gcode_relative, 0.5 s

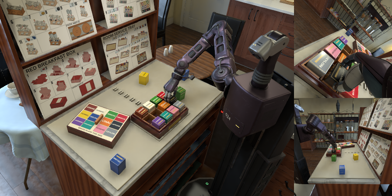R 185 -408 101, 0 -2 -100, 91 42 -1, 49, tips 13 7 104, 20 69 105, 6 69 105, -8 34 48, -18 34 44. Base. Camera 772 514 994, -33 -70 -64, -91 41 3

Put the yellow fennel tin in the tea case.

G91 G1 X2.8 Y-23.0 Z21.4 A0.1 B-0.1 C-12.0 S68.6
M100 (thumb) 0.2 -9.5 0.0
M100 (index) -0.1 11.2 0.1
M100 (middle) 0.1 11.0 0.1
M100 (ring) 0.0 -1.1 3.3
M100 (little) 0.2 -1.5 3.1
